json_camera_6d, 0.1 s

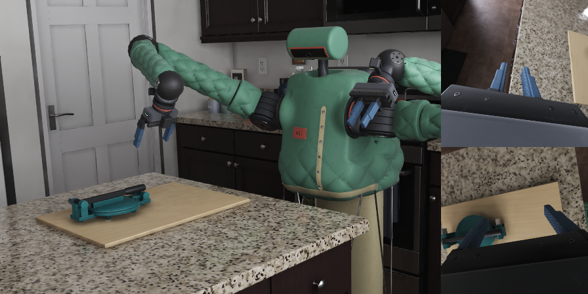R -219 -23 1892, -32 80 51, 70 -16 69, 110. L 354 -66 1509, -53 75 -40, -69 -10 71, 29. Base. Camera 1427, -4 -98 -18
{"right": {"position": [-0.219, -0.023, 1.892], "rotation": [-0.635, -0.580, 0.510, 0.703, -0.162, 0.692], "gripper": 0.110}, "left": {"position": [0.354, -0.066, 1.509], "rotation": [-0.494, -0.654, -0.573, -0.692, -0.103, 0.715], "gripper": 0.029}, "base": [0.000, 0.000, 0.000]}

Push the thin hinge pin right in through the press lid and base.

{"done": true}
